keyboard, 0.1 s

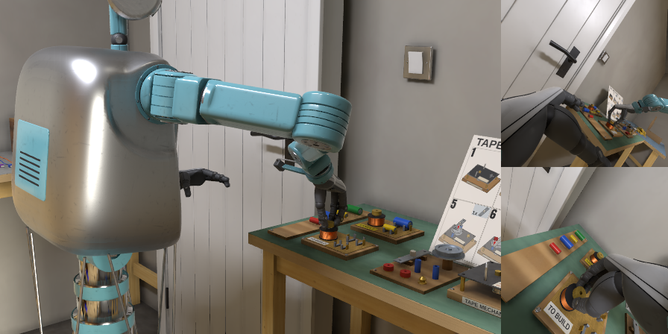R 193 467 1471, 0 100 -1, 72 0 70, 17, tips 14 29 124, 24 62 125, 7 61 125. L -117 441 1692, 50 14 -85, -86 20 -47, 96, tips 15 12 123, 21 -106 124, 4 -106 125. Base. Camera 1342, 0 22 98, 100 0 0

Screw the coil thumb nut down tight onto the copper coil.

R> e12 x15
